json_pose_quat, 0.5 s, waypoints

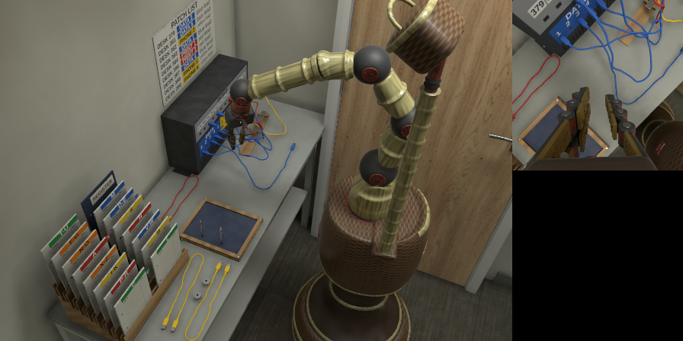R 542 -66 1058, 15 -21 -97, -83 -56 0, 24. Camera 165 1292 2308, 16 -69 -71, -98 -22 0
{"arm": {"position": [0.542, -0.066, 1.058], "rotation": [0.060, 0.876, -0.465, 0.117], "gripper": 0.024}}

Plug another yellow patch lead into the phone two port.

{"arm": {"position": [0.533, 0.112, 1.017], "rotation": [0.072, 0.792, -0.597, 0.105]}}
